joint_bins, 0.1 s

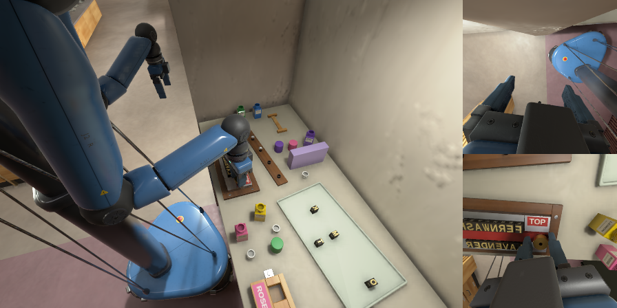R joints -3 -20 116 0 -96 8, 312 -204 50, 0 0 -100, -10 -100 0, 33. L joints 27 -15 130 0 -113 -62, 300 329 143, 1 1 -100, -56 -83 -1, 94. Torso joints 845. Base. Camera 91 -536 629, 34 57 -75, 82 -57 -6

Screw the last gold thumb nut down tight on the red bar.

128 128 128 128 128 83 89 128 128 128 128 128 128 255 128 128 128 128
